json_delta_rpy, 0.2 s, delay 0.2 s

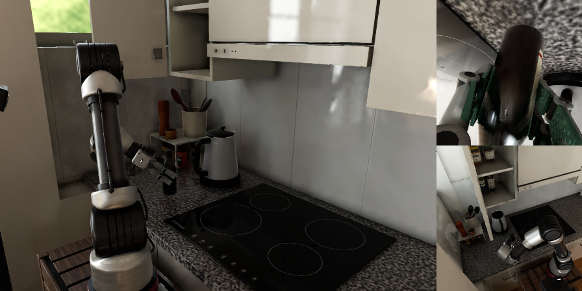R 591 199 106, 63 -53 -57, 64 77 0, 51. Camera -35 -820 587, 61 73 -30, 77 -64 0

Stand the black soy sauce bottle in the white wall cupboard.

{"arm": {"position": {"x": 5.5, "y": 1.5, "z": 47.1}, "rotation": {"roll": -0.1, "pitch": -0.3, "yaw": 5.7}, "grip": 0.37}}
